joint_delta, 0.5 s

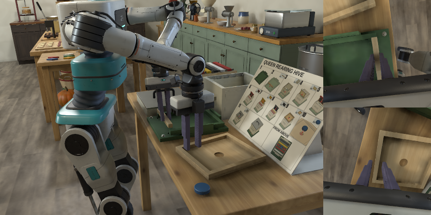R joints 104 68 -125 104 -90 68 -87, 423 -382 74, 0 0 -100, 86 51 0, 30. L joints 95 -5 -115 103 -102 53 43, 320 -123 59, 9 -22 -97, -94 -35 0, 16. Torso joints 380. Base. Camera 413 -1253 529, -9 93 -35, 100 8 -4

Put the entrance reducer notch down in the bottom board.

L485497487489485491501484 B500500500
